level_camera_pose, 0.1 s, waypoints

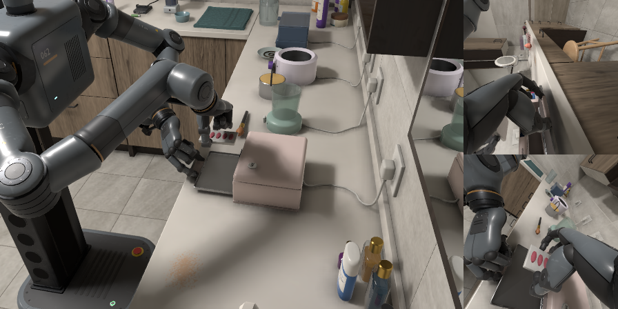R -48 566 845, 7 100 -2, 38 -1 93, 29, tips 17 15 109, 27 76 110, 6 45 63, -13 42 57. L -99 657 857, 77 61 -17, 12 12 99, 27, tips 16 -16 123, 26 -75 125, 6 -45 63, -14 -43 56. Camera 1524, -1 59 81, 100 1 0
R488641461507600498538499593029t500500500i500500500m500500500r500500500 L475664464577561483512512599027t500500500i500500500m500500500r500500500

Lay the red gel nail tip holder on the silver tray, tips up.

R488643461506600498539500592014t501505499i500496500r500499500 L475664464577561483512512599012t507469492i497530490r500501501
